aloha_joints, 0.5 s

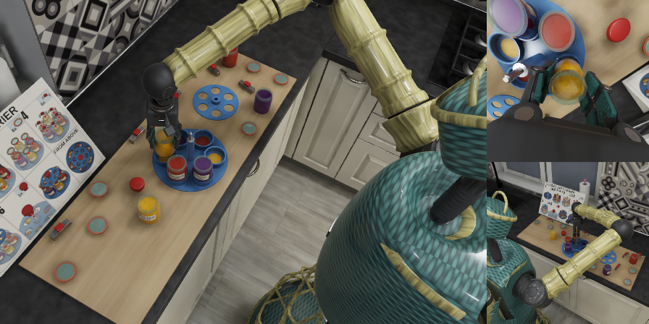R joints 116 25 61 102 -69 -69 -58, 720 -4 1032, 0 0 -100, 81 58 0, 53. Torso joints 677. Base. Camera 234 544 2036, 22 -51 -83, -84 -54 11
[2.022, 0.433, 1.066, 1.782, -1.212, -1.209, -1.016, 0.48, 0.677, 0.000, 0.000, 0.000]

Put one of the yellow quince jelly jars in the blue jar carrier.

[2.004, 0.424, 1.045, 1.784, -1.231, -1.178, -1.005, 0.39, 0.677, 0.000, 0.000, 0.000]
